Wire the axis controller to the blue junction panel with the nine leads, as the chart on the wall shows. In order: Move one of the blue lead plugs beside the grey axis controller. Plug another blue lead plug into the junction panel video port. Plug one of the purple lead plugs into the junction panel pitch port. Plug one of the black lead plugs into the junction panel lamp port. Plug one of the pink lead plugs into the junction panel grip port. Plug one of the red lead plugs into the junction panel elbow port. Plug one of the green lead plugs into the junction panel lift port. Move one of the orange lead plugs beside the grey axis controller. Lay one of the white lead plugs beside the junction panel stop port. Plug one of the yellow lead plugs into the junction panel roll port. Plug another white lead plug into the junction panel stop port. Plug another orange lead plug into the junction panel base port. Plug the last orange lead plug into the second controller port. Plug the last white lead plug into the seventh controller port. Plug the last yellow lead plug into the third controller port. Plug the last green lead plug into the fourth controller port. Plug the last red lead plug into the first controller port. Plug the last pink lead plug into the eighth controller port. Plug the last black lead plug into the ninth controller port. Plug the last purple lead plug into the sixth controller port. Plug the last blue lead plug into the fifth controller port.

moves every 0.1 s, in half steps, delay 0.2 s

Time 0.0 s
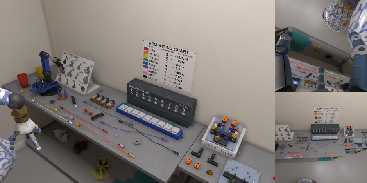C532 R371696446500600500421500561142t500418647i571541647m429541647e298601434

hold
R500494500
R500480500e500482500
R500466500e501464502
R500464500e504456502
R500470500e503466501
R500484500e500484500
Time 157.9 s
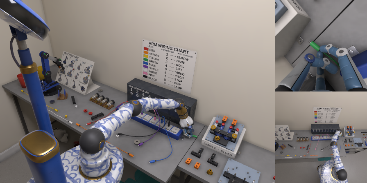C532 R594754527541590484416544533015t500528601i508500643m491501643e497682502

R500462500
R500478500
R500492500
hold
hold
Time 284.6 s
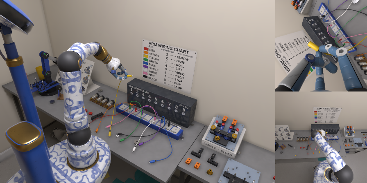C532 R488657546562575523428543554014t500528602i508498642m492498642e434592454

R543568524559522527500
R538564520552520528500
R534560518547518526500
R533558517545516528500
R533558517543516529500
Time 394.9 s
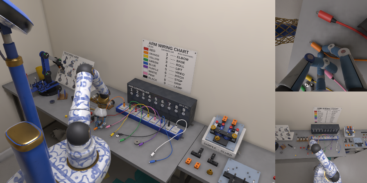C532 R432755545475593472561537570017t500528602i509504645m490504645e432633515

Ri486500493m513501494
hold
hold
hold
Rt500500501i487501494
hold
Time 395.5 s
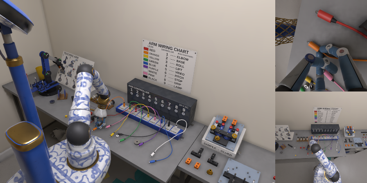C532 R431756545475593472561538570014t500529602i508500642m491500642e432634515

hold
R502484499
R500466500
R500458500
R500462500
R500478500
hold
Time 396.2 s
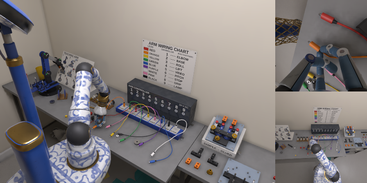C532 R431750545475593472561537570015t500529602i508501643m491501643e432630513

hold
hold
R500524500
R500546500
R502534499
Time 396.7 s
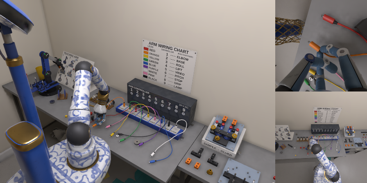C532 R431748545475593472561537570015t500529602i508501643m491501643e432628512

hold
hold
hold
Rt500500499i506504501m494504501
Ri510506500m490506500
Ri509505499m491505499
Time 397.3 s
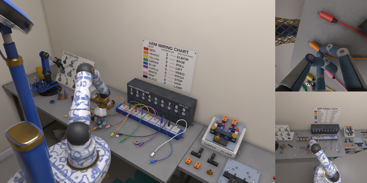C532 R431754545475593472561538570015t500529602i509501643m491501643e433632514

Rt500500501i508505501m492505501
Ri500502503m500502503
R500500500i496500503m504500503
Ri495499502m505499502
Ri497499501
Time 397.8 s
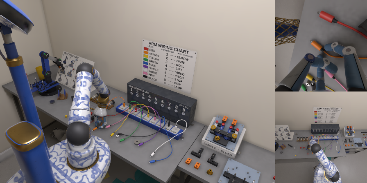C532 R431754545475593472561538570030t500529602i518508645m482508645e433632514

Rm502500501
Ri499500501
hold
hold
R504486502
R508474504
